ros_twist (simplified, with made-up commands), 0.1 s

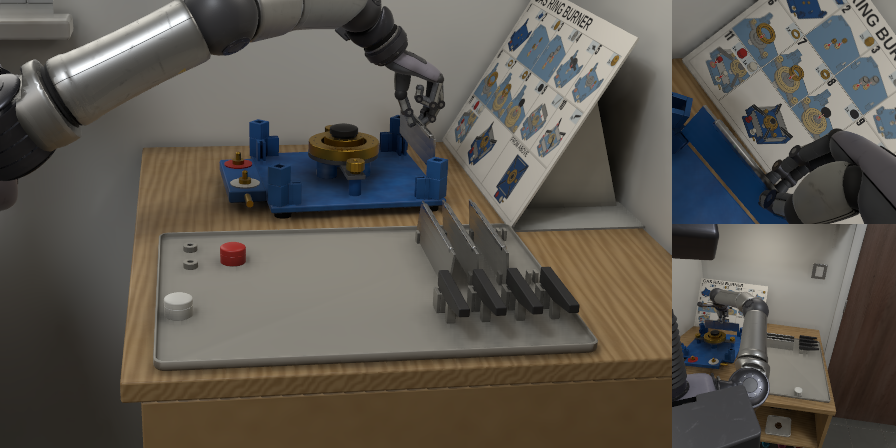R 687 -191 103, 4 1 -100, 91 -40 4, 2, tips 13 31 104, 19 46 105, 6 46 105, -8 36 47. Base. Camera -393 -1390 549, 57 74 -36, 79 -61 2

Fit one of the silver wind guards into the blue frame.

twist: {linear: {x: -0.002, y: 0.000, z: -0.029}, angular: {x: 0.00, y: 0.00, z: 0.00}}
gripper: {position: 0.000}
thumb: {thumb_x: 0.000, thumb_y: 0.000, thumb_z: 0.000}
index: {index_x: 0.000, index_y: 0.000, index_z: 0.000}
middle: {middle_x: 0.000, middle_y: 0.000, middle_z: 0.000}
ring: {ring_x: 0.000, ring_y: 0.000, ring_z: 0.000}
cmd_vel: {linear: {x: 0.000, y: 0.000}, angular: {z: 0.00}}
